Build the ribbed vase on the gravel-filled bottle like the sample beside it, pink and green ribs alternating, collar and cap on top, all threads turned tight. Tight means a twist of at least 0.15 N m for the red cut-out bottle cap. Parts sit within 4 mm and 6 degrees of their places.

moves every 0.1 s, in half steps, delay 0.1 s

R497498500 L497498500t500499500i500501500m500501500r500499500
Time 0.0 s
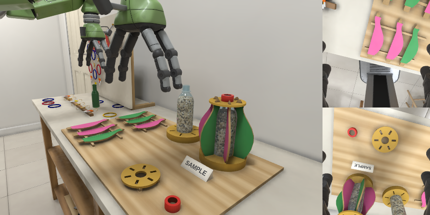C516 R489512352500600500421500561126t518426647i518574647m482574647r482426647e422477327 L434512459500600500579500439126t518574647i518426647m482426647r482574647e373465414

L497498509504492499500t500494500i500506500m500506500r500494500
L495498523511480500500t500488500i500512500m500512500r500488500
L491496547523462497500t500489500i500512500m500512500r500488500
L484492571534442494500t500491500i500511500m500511500r500489500
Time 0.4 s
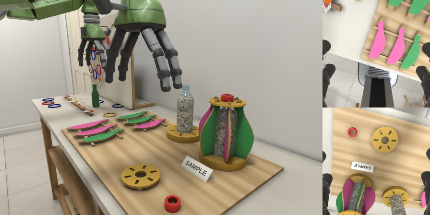C516 R489512352500600500421500561126t518426647i518574647m482574647r482426647e422477327 L433512465500600508587504451110t518563647i518437647m482437647r482563647e373467415

L476486588541428487500t500494500i500511500m500511500r500489500
L469478598546420481500t500495500i500511500m500511500r500489500
L462470600549418472500t500495500i500511500m500511500r500489500
L458462598549420464500t500493500i500511500m500511500r500489500
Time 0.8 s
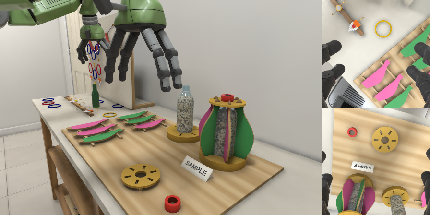C516 R489512352500600500421500561126t518426647i518574647m482574647r482426647e422477327 L428507486499592539600498507090t518556647i518450647m482450647r482550647e371474415

L455456593550422457500t500492500i500511500m500511500r500489500
L452450590550426451500t500491500i500512500m500512500r500488500
L450442583549432444500t500491500i500511500m500511500r500489500
L450436577549438438500t500491500i500505500m500505500r500495500
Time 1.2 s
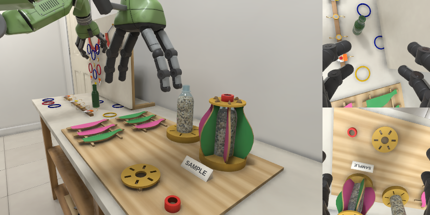C516 R489512352500600500421500561126t518426647i518574647m482574647r482426647e422477327 L418497506499573568576456548066t518545647i518463647m482463647r482537647e366482416

L453432569549444433500t500492500i500505500m500505500r500495500
L457426561548450427500t500490500
L463420553548458421500t500496499i500509498m500509498r500491498
L467418546547466417500t500486497i500523494m500523494r500477494
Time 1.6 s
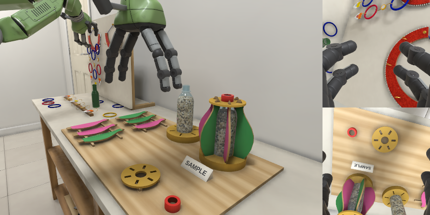C516 R489512352500600500421500561126t518426647i518574647m482574647r482426647e422477327 L409480520501545589521413544050t518535647i518468647m482468647r482532647e361489415

L476418536544476414500t500499500i500501500m500501500r500499500
L488416527543486410500t500500501i500493502m500493502r500507502
L505410518543502419500i500487503m500487503r500513503
L520402508546516439500t500501500
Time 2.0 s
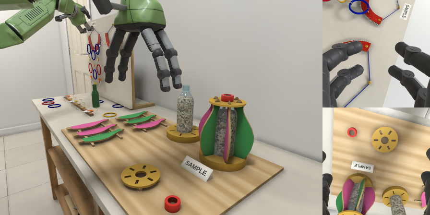C516 R489512352500600500421500561126t518426647i518574647m482574647r482426647e422477327 L407462527509512599460409515047t518533647i518470647m482470647r482530647e358494415

L544396495550526468500
L566390481558534498500
L580392461564536517500
L583400441567536523500
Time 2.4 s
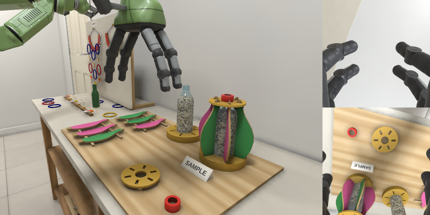C516 R489512352500600500421500561126t518426647i518574647m482574647r482426647e422477327 L420438523531473591454412489049t518533646i518468647m482468647r482532647e358495416

L575410423567534520500
L562420410565532519500
L554432402561530517500
L548444393558530518500e483452483
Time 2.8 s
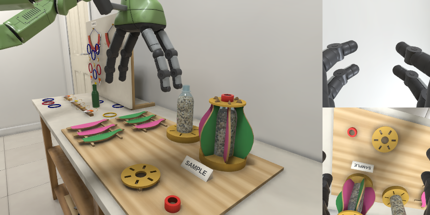C516 R489512352500600500421500561126t518426647i518574647m482574647r482426647e422477327 L436420505555443562460418460049t518533646i518468647m482468647r482532647e356490413

L553464385554534522500
L568494382547542526500
L576518384540548531500
L580544394529550536500
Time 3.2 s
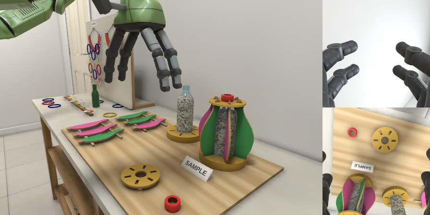C516 R489512352500600500421500561126t518426647i518574647m482574647r482426647e422477327 L450417479577440522460427444049t518533646i518468647m482468647r482532647e355484412

L578570408520548542500
L572594428519540549500
L564612445521530556500
L552624458522524560500
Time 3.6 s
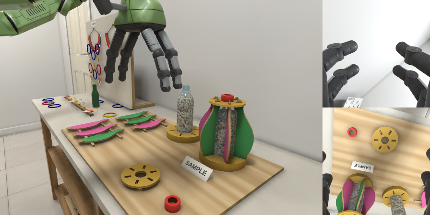C516 R489512352500600500421500561126t518426647i518574647m482574647r482426647e422477327 L466437463595469491470423444049t518533646i518468647m482468647r482532647e358480414

L541632467521522562500
L527638478518520565500
L512640484517516566500
L496640493515514568500
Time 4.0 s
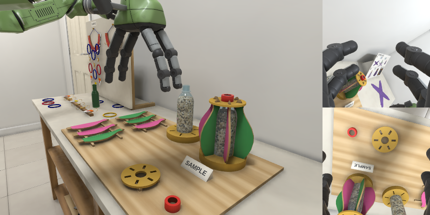C516 R489512352500600500421500561126t518426647i518574647m482574647r482426647e422477327 L473467457596515477497423437049t518533646i518468647m482468647r482532647e361475417

L479638502515512568500
L461632512515508570500
L444626521515506573500
L427612529517502575500
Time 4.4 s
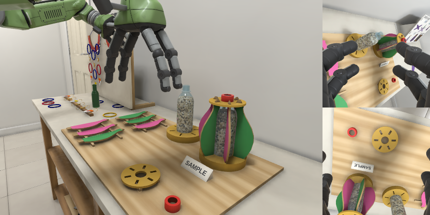C516 R489512352500600500421500561126t518426647i518574647m482574647r482426647e422477327 L465497459574562474529436429049t518533646i518468647m482468647r482532647e366470420

L410600538519498575500
L397580545521494573500
L388564550521492570500
L388542550522490566500e514484508
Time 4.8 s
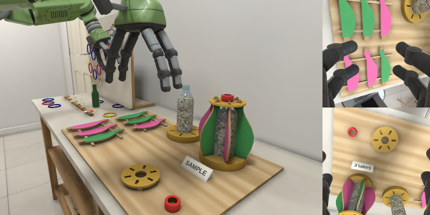C516 R489512352500600500421500561126t518426647i518574647m482574647r482426647e422477327 L443517469533594487557469424049t518533646i518468647m482468647r482532647e368464422

L397524545521490556500e513494507
L423510534518492542500
L451502522512496528500
L478500509
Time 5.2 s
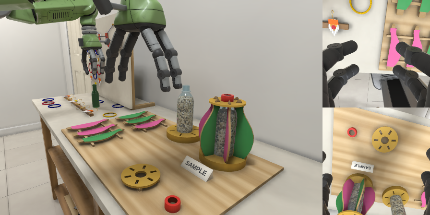C516 R489512352500600500421500561126t518426647i518574647m482574647r482426647e422477327 L425521477502600499567498426049t518533646i518468647m482468647r482533647e370463423

L492500500
hold
L499498499
hold
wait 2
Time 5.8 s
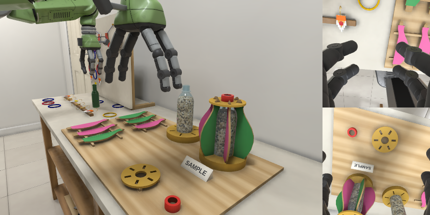C516 R489512352500600500421500561126t518426647i518574647m482574647r482426647e422477327 L424521478500600500567500426049t518533646i518468647m482468647r482533647e370463423

L497498497
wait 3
B502499499
B509492495
B521482489
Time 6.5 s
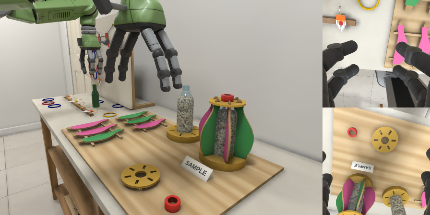C516 R490512352500600500421500561126t518426647i518574647m482574647r482426647e423477327 L425520477500600500567500426049t518533646i518468647m482468647r482533647e372463423

B532472484
B539467481
B540466480
B535470482
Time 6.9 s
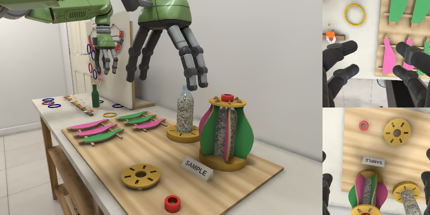C516 R508512349500600500424500565126t518426647i518574647m482574647r482426647e442477328 L450521477500600500563499422049t518533646i518468647m482468647r482533647e396463426

B524479488
B511491495
hold
hold
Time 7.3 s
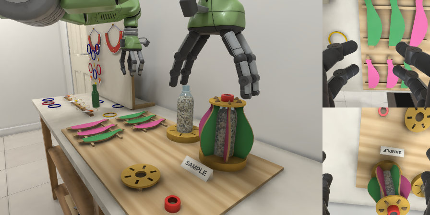C516 R522513346499600500426499567126t518426647i518574647m482574647r482426647e449477327 L467521477499600500561500421049t518533646i518468647m482468647r482533647e405463426

hold
hold
hold
hold
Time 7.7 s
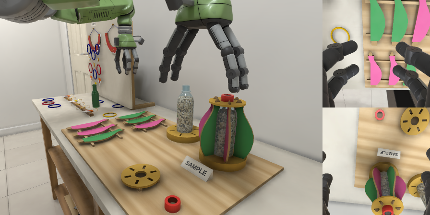C516 R518512347500600500426500567126t518426647i518574647m482574647r482426647e450477327 L464520477501600500561499421049t518533646i518468647m482468647r482533647e406463427

hold
hold
hold
hold
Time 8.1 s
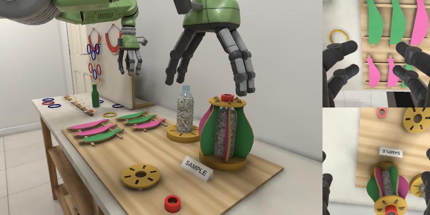C516 R520512346500600500426500567126t518426647i518574647m482574647r482426647e450477327 L465521477500600500561500421049t518533646i518468647m482468647r482533647e406463427

R496498513501500493500t500505500i500495500m500495500r500505500 L500514500
R498500528503498489500t500510500i500490500m500490500r500510500 L503532500
R494498550503498491500t500512500i500489500m500489500r500511500 L499558499
R488496569503498497500t500510500i500489500m500489500r500511500 L497574500
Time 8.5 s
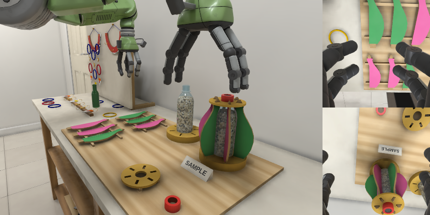C516 R519512351505600501426503567116t518434647i518566647m482566647r482434647e449480328 L465525477500600500561500421049t518533646i518468647m482468647r482533647e406466427

R483494587503496500500t500507500i500489500m500489500r500511500 L496582499
R480494598503496500500t500505500i500489500m500489500r500511500 L497574500
R480492604503496500500t500505500i500489500m500489500r500511500 L496554499
R480494604t500506500i500489500m500489500r500511500 L497532500
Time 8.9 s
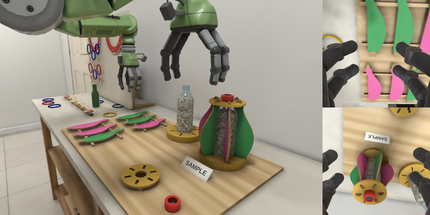C516 R516511370506600502424503565094t518443647i518553647m482553647r482447647e452480334 L465542477500600499561500421049t518533646i518468647m482468647r482533647e406472427

R477494604500496506500t500507500i500496500m500496500r500504500 L499514499
R475494604497496509500t500508500i500496500m500496500r500504500
R472492604496496507500t500509500i500497500m500497500r500503500
R470492599499496504500t500501500i500493500m500493500r500507500e521472556 Le501502501
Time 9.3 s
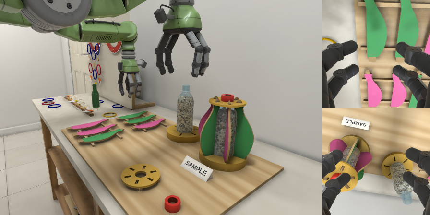C516 R511510392501600500423501563078t518452647i518546647m482546647r482454647e458476345 L465545477500600500561500421049t518533646i518468647m482468647r482533647e406473427

R472494590501496501500t500511499i500477496m500477496r500523496e513474549 Le501504501
R476494577t500501500i500499500m500499500r500501500e509478542 Le501504501
R482494555503498500500t500503500i500499500m500499500r500501500e508484532 Le503504503
R489496534t500498500i500511501m500511501r500489501e505488521 Le503504503
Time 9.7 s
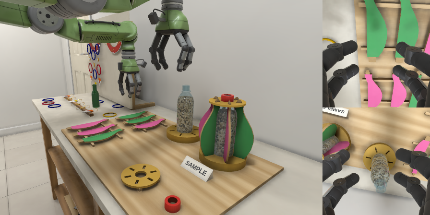C516 R506509410500600499421501561059t518459647i518534646m482534646r482466646e460470354 L464545477500600500561500421049t518533646i518468647m482468647r482533647e406474427

R495498514t500499500
R497498503i500505500m500505500r500495500
hold
hold
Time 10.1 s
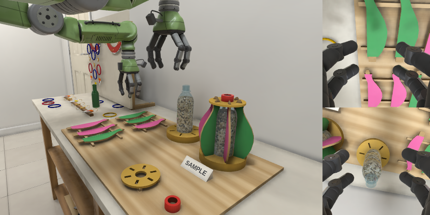C516 R505509414500600500421500561069t518457647i518542647m482542647r482458647e460470355 L465545477500600500561500421049t518533646i518468647m482468647r482533647e406475427

hold
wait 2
R499498496
hold
hold
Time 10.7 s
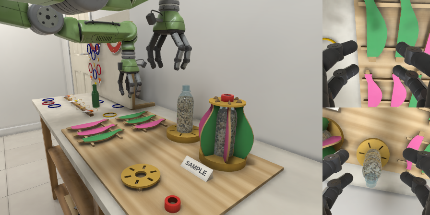C516 R505509413500600500421500561069t518457647i518543647m482543647r482457647e460470355 L465545477500600500561500421049t518533646i518468647m482468647r482533647e406475427

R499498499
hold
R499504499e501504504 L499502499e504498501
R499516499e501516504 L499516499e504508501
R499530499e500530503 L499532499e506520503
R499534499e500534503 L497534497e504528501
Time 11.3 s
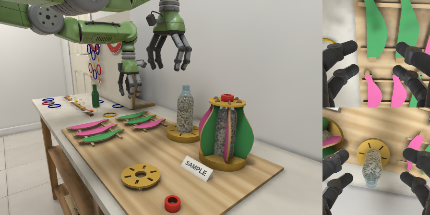C516 R505511413500600500421500561069t518457647i518543647m482543647r482457647e460473355 L465547477500600500561500421049t518533646i518468647m482468647r482533647e406477427

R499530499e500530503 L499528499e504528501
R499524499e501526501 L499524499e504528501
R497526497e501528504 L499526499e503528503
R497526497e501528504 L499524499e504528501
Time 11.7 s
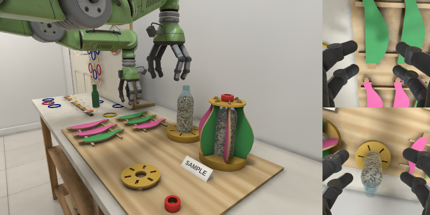C516 R505518413500600500421500561069t518457647i518543647m482543647r482457647e460479355 L465554477500600500561500421049t518533646i518468647m482468647r482533647e406483427

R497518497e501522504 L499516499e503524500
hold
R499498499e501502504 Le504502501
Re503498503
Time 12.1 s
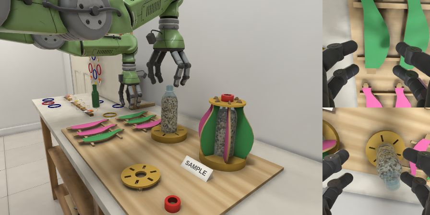C516 R505521413500600500421500561069t518457647i518543647m482543647r482457647e460482355 L465557477500600500561500421049t518533646i518468647m482468647r482533647e406486427

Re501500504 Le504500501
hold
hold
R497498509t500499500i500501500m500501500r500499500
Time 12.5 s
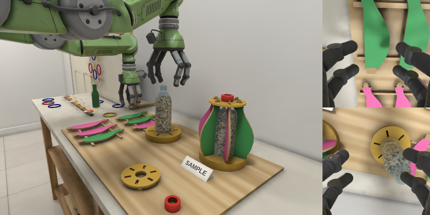C516 R505521413500600500421500561069t518457647i518543647m482543647r482457647e460482355 L465557477500600500561500421049t518533646i518468647m482468647r482533647e406486427

R493500521
R488500536e505492527
R485502547i500501500m500501500r500499500e506490534
R485510550e506496534
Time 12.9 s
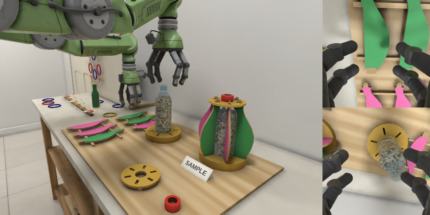C516 R503521419500600500421500561070t518456647i518543647m482543647r482457647e461480359 L465557477500600500561500421049t518533646i518468647m482468647r482533647e406486427

R488520544
R492528528
R496536513501500499500 L497498497
R497544503
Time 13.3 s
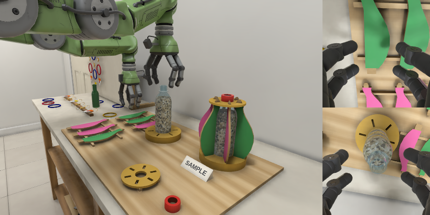C516 R501527427500600499421500561071t518456647i518544647m482544647r482456647e461483364 L465557477500600500561500421049t518533646i518468647m482468647r482533647e406487427

R497546497
R497546497
R500546497
R500542500
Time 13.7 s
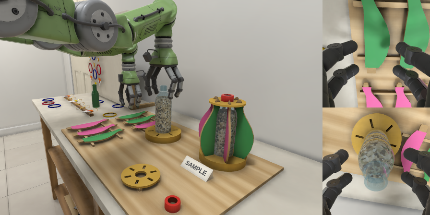C516 R501537427500600500421500561071t518456647i518544647m482544647r482456647e461489363 L464557477500600500561500421049t518533646i518468647m482468647r482533647e406487427

R499536499
R499524499
R497514497
R500506497
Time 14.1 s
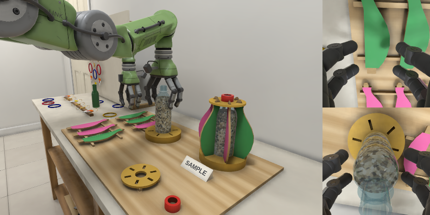C516 R501544428500600500421500561071t518456647i518544647m482544647r482456647e460492363 L465557477500600500561500421049t518533646i518468647m482468647r482533647e406487427

hold
R499498499
hold
hold
hold
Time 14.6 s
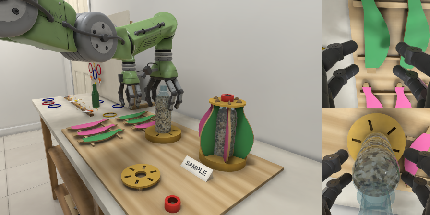C516 R501544428500600500421500561071t518456647i518544647m482544647r482456647e460492363 L464557477500600500561500421049t518533646i518468647m482468647r482533647e406487427

Rt500505500i500495500m500495500r500505500
hold
Rt500505500i500495500m500495500r500505500
Rt500505500i500495500m500495500r500505500
Rt500505500i500495500m500495500r500505500
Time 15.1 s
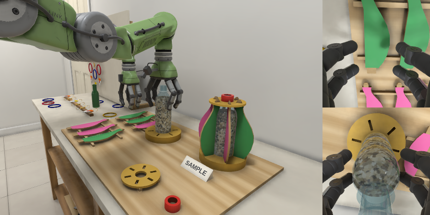C516 R501544428500600500421500561060t518462647i518538647m482538647r482462647e460492363 L464557477500600500561500421049t518533646i518468647m482468647r482533647e406487427

Rt500505500i500495500m500495500r500505500
Rt500505500i500495500m500495500r500505500
Rt500506500i500495500m500495500r500505500
Rt500506500i500495500m500495500r500505500
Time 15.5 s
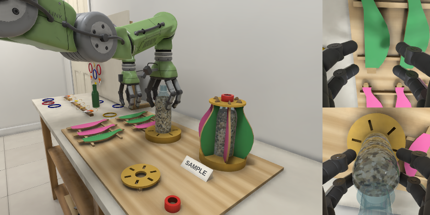C516 R501544428500600500421500561048t518469647i518533647m482533647r482467647e460492363 L464557477500600500561500421049t518533646i518468647m482468647r482533647e406487427

Rt500506500i500495500m500495500r500501500
Rt500506500i500495500m500495500
Rt500502500i500499500m500499500r500502500
Rt500508497i500490497m500490497r500512497
Rt500514495i500481494m500481494r500521494
Rr500519495
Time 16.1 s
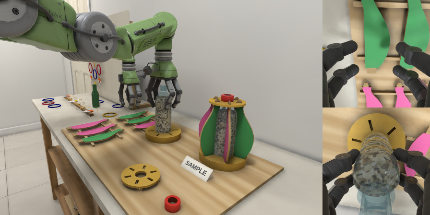C516 R501544428500600500421500561039t519473647i518529646m482529646r482469646e460492363 L465557477500600500561500421049t518533646i518468647m482468647r482533647e406487427

Rt500513496i500481495m500481495r500519495
Rt500514496i500479494m500480495r500519495
Rr500520495
Rt499515495m500480494
